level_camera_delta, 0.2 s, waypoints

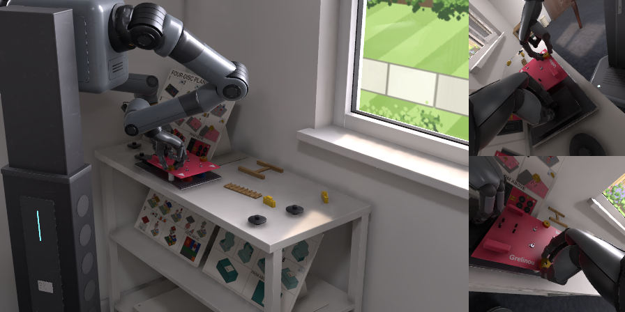R -205 785 2068, 0 100 0, 94 0 34, 18, tips 13 30 123, 25 64 124, 6 64 124, -13 41 59. L -260 802 2238, 0 100 0, -63 1 77, 8, tips 17 -33 123, 24 -57 125, 6 -58 125, -14 -43 56. Base. Camera 849, 0 34 94, 100 0 0

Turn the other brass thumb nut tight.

R500500501500528500486t508517495i499493498m500493497r500501498 L500504501501499500492t503482494i499511496m500508497r500501500 B500500500
